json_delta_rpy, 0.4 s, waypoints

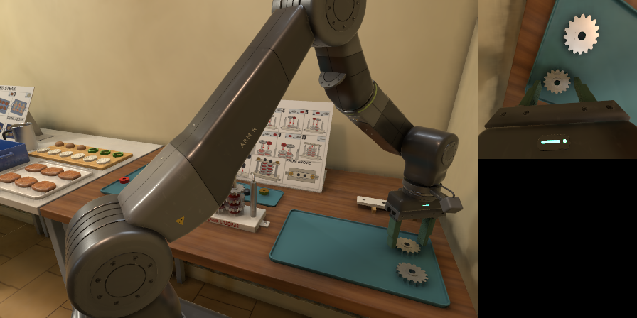R 491 -405 26, 0 0 -100, -51 86 0, 66. Base. Camera -153 -271 443, 85 37 -37, 40 -92 -1

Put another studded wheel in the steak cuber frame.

{"arm": {"position": {"x": 0.3, "y": 0.0, "z": -7.1}, "rotation": {"roll": -0.2, "pitch": -0.1, "yaw": 0.0}}}
